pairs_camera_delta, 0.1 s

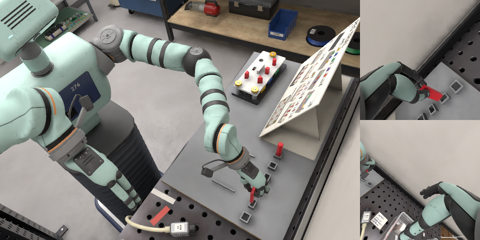R -118 128 524, 17 61 77, 75 43 -51, 81, tips 13 -10 103, 18 89 104, 3 89 105. L 203 195 758, 18 60 78, -81 -36 47, 6, tips 13 -30 104, 18 -49 105, 4 -48 105. Base. Camera 866, -18 -61 -78

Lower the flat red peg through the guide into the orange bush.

R: position x=+0 y=+0 z=+0 rotation rx=-0.1 ry=+0.0 rz=+0.0 | L: position x=+0 y=-2 z=-2 grip=-6 thumb thumb_x=+0 thumb_y=-4 thumb_z=-1 index index_x=+0 index_y=+2 index_z=+0 middle middle_x=+0 middle_y=+1 middle_z=-1 | base forward=+0 left=+0 turn_left=+0.0
